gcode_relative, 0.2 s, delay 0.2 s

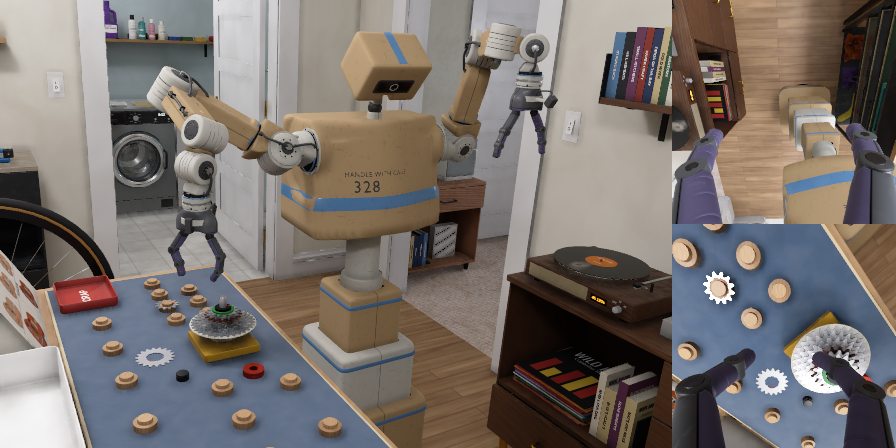R 174 -545 1008, -1 0 -100, 72 69 -1, 60, tips 0 -39 146, 0 38 147. L 361 193 1273, 0 0 -100, 0 -100 0, 126, tips 0 75 146, 0 -74 147. Base. Camera 1430 -945 1540, -82 49 -30, 50 87 5

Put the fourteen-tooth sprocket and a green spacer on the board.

T1 G91 G1 X33.0 Y8.4 Z0.1 A0.0 B0.0 C0.0 S60.2
